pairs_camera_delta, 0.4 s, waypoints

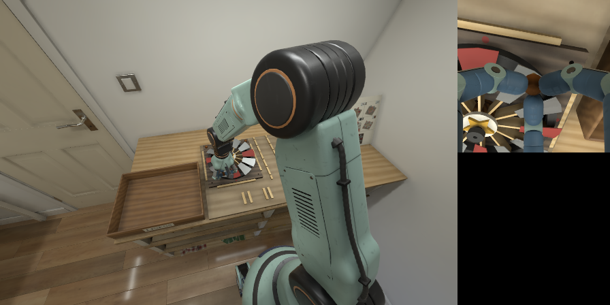R -26 100 716, 1 64 77, -99 -10 9, 12, tips 0 -14 132, 12 7 132, -12 7 132. Base. Head -12 50. Camera 1562, 0 -64 -77

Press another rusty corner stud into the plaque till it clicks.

position x=-58 y=+34 z=+41 rotation rx=-0.1 ry=-3.4 rz=-3.3 grip=-12 thumb thumb_x=+0 thumb_y=+3 thumb_z=-2 index index_x=-5 index_y=-3 index_z=-4 middle middle_x=+5 middle_y=-3 middle_z=-3 | base forward=+0 left=+0 turn_left=+0.0
